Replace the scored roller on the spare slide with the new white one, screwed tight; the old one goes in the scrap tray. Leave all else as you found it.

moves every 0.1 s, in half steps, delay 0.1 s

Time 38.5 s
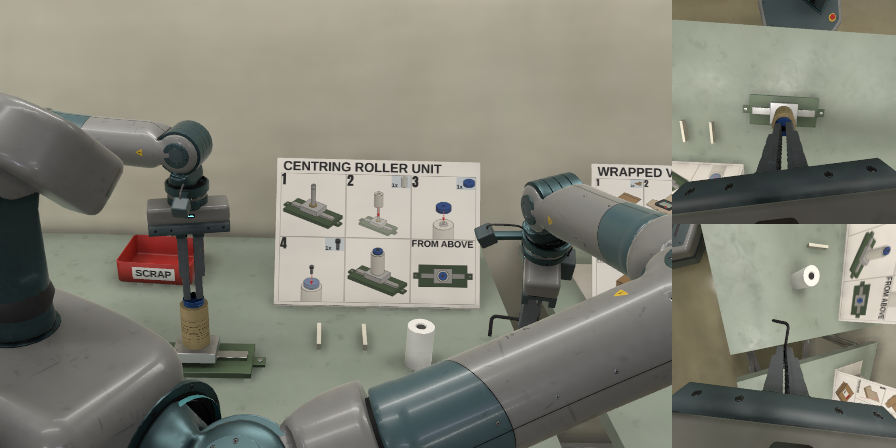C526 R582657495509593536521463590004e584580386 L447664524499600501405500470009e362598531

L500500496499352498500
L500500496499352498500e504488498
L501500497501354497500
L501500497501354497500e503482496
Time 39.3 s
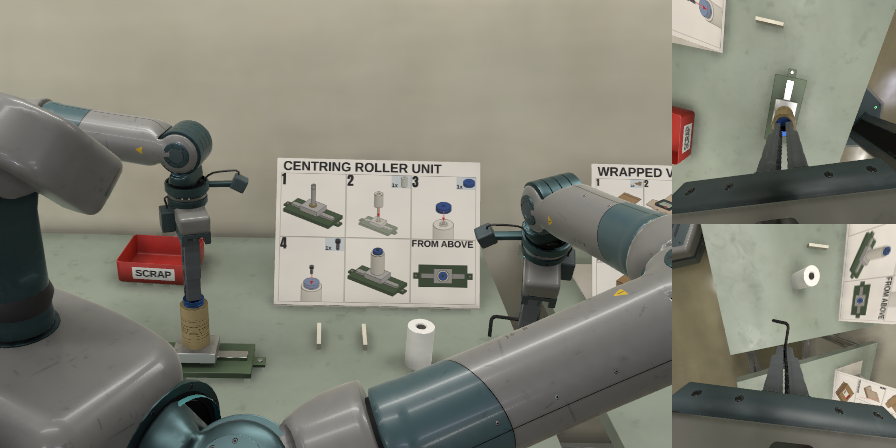C526 R582657495509593536521463590004e584580386 L446664523499600500543501410009e362592530

L500500500501352497500
L500500500501352497500e504482495
L500500500500352500500
L500500500500352500500
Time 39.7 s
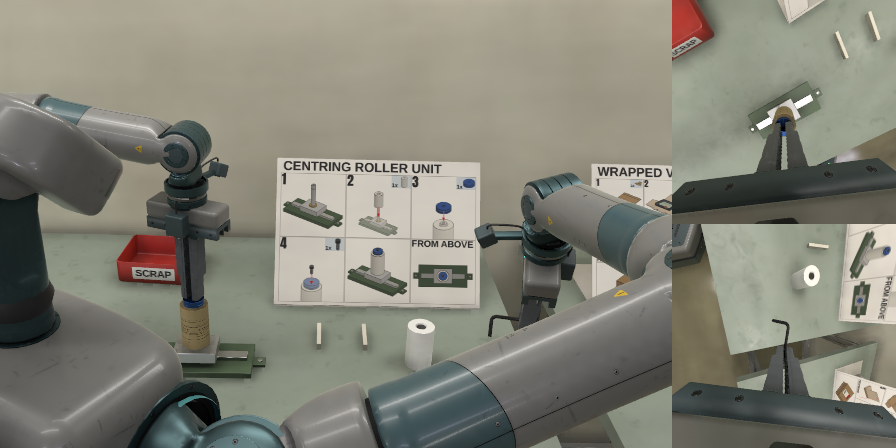C526 R582656495509593537521463590004e584580386 L447664523500600500596500473009e362589529

L500500500502352499500e506478495
L500500500502352499500
L497500499502356499500
L497500499500392500500
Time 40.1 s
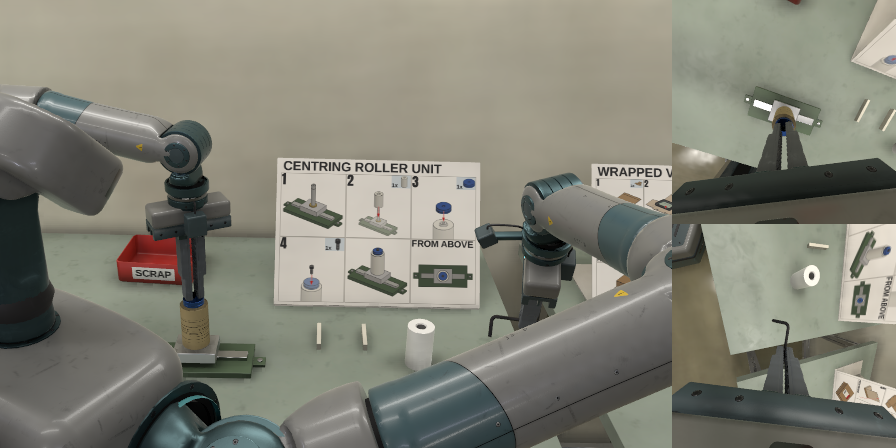C526 R582657495508593536521463590004e584580386 L447664523500600500583500555009e363585528

L497500499500438500500
hold
hold
hold
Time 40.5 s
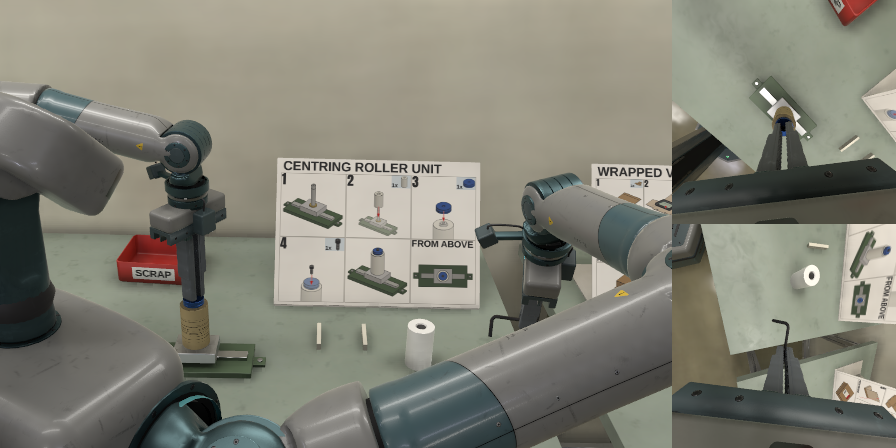C526 R582657495508593536521463590004e584580386 L447664523500600500557500582009e363584527

hold
L497500499500548500510e504504503
L497500499500594500507
L497498499500632500500
L499498498500644500500
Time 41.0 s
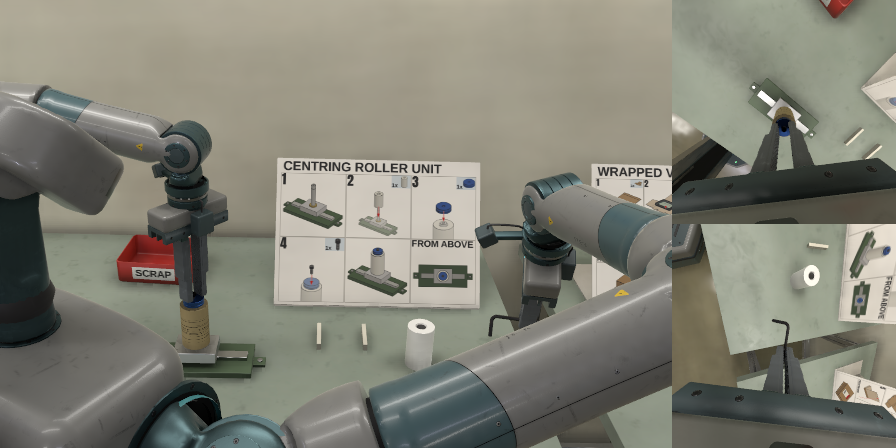C526 R582656495508593537521463590004e584580386 L447664523500600500573500568018e363584527

L499498498500648500500e504522507
L499500498500648500500
L499498498500648500500
L499498498500648500500e503520505
